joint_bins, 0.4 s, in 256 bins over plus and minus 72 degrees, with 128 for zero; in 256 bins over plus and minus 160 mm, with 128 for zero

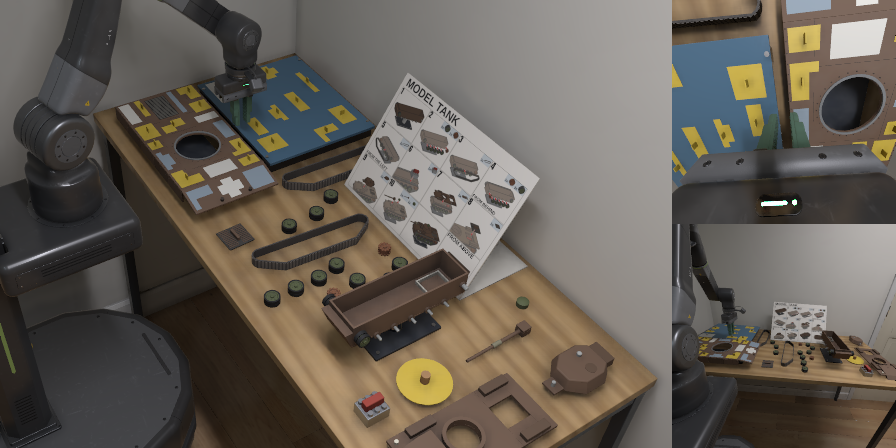R joints -12 37 98 0 45 103, 499 28 902, -1 0 -100, -100 2 1, 17. Torso joints 462. Base. Camera -302 -1422 2102, 44 58 -68, 82 -56 5

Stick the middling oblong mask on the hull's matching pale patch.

126 140 113 128 130 130 39 128 128 128 128
